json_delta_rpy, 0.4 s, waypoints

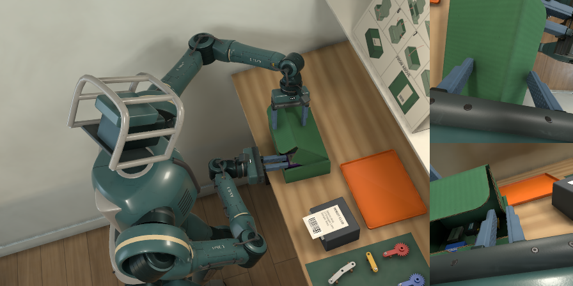R 412 164 116, 99 7 -14, 6 -100 -3, 16. L 450 279 160, -14 -32 -94, -98 -10 17, 85. Base. Camera 352 -807 1591, -8 59 -80, 98 -8 -16

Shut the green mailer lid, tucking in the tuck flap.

{"right": {"position": {"x": -6.6, "y": -37.0, "z": 1.2}, "rotation": {"roll": 0.0, "pitch": -0.1, "yaw": -0.3}}, "left": {"position": {"x": -0.2, "y": 0.4, "z": -11.8}, "rotation": {"roll": 1.6, "pitch": -13.9, "yaw": -0.3}, "grip": 0.56}}
